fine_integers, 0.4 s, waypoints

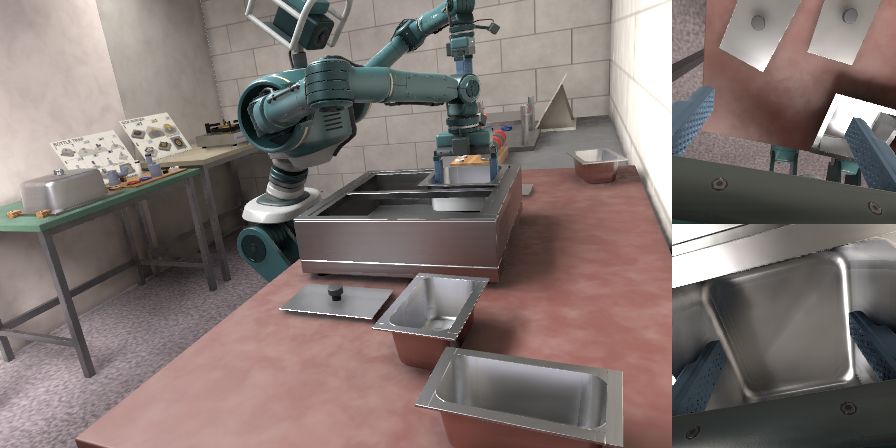R 487 -182 100, 0 0 -100, 100 -2 0, 103. L 422 231 298, 0 0 -100, 0 -100 0, 110. Base. Camera 698 -1274 383, -43 86 -29, 90 40 -14
48689,-18168,10024,-22404,-21979,57,10283,42154,23141,29770,31410,11,3,11000,0,0,0

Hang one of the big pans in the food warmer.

48815,-18026,9160,-22415,-21976,56,10830,42124,23153,29768,31410,15,3,11000,-9,-8,0
